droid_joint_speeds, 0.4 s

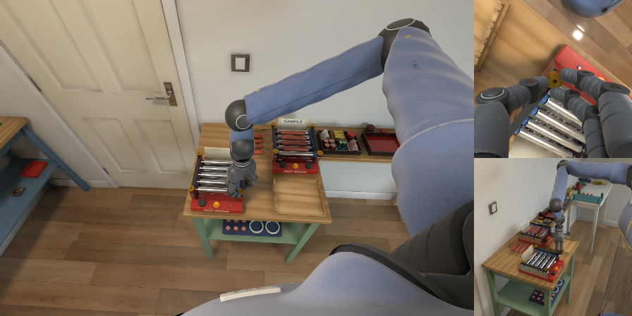R joints 87 42 -114 125 -70 -17 70, 549 -193 122, 1 0 -100, -18 98 0, 8, tips 0 -18 175, 15 19 178, -15 6 177. Torso joints 885. Base. Head -19 51. Camera 130 -32 874, 59 -20 -78, -33 -94 0

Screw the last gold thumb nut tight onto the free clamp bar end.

[-0.03, 0.01, 0.04, 0.00, -0.03, 0.00, 0.86, 1.00, 0.000, 0.000, 0.000, 0.000, 0.000, 0.000, 0.000, 0.000, 0.000, 0.001, 0.000, 0.000, 0.000, 0.00, 0.00]
